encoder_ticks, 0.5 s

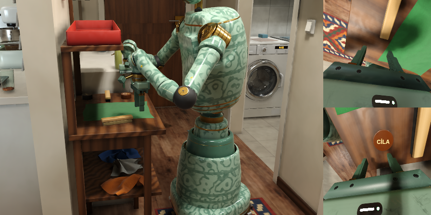R joints 36 37 -31 122 161 160 68, 409 -232 841, 0 2 -100, 100 1 0, 56. L joints 47 37 -44 123 123 -155 138, 406 190 853, 0 0 -100, 18 -98 0, 59. Torso joints 270. Base. Camera 572 1622 1324, -17 -93 -31, -98 18 0
2460,2473,1700,3442,3882,3873,2819,56,2577,2465,1548,3450,3447,279,3621,59,270,0,0,2048

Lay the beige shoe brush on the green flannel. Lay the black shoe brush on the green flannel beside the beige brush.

2512,2405,1681,3318,3867,3827,2797,56,2569,2448,1545,3407,3370,338,3544,57,270,0,0,2048
